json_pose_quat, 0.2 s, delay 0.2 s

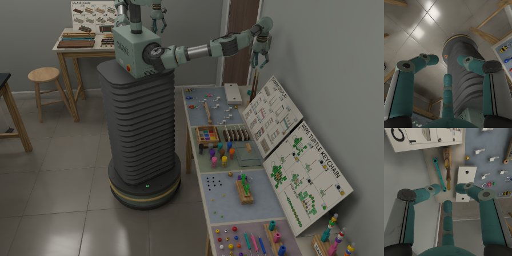R 587 -414 1092, 0 0 -100, -45 89 0, 32, tips 0 -24 146, 21 12 147, -21 12 147. L 330 315 1118, 0 0 -100, 77 -64 0, 40, tips 0 28 147, 24 -14 146, -24 -14 146. Base. Camera -684 -1531 1867, 47 64 -61, 82 -57 3
{"right": {"position": [0.587, -0.414, 1.092], "rotation": [0.000, 0.233, -0.973, -0.001], "gripper": 0.032, "thumb": [0.000, -0.024, 0.146], "index": [0.021, 0.012, 0.147], "middle": [-0.021, 0.012, 0.147]}, "left": {"position": [0.330, 0.315, 1.118], "rotation": [0.002, -0.906, -0.423, 0.001], "gripper": 0.040, "thumb": [0.000, 0.028, 0.147], "index": [0.024, -0.014, 0.146], "middle": [-0.024, -0.014, 0.146]}, "base": [0.000, 0.000, 0.000]}

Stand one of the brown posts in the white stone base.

{"right": {"position": [0.586, -0.412, 1.040], "rotation": [0.001, 0.233, -0.972, -0.001], "gripper": 0.031, "index": [0.021, 0.012, 0.146], "middle": [-0.021, 0.012, 0.146]}, "left": {"position": [0.331, 0.315, 1.118], "index": [0.025, -0.014, 0.146]}}
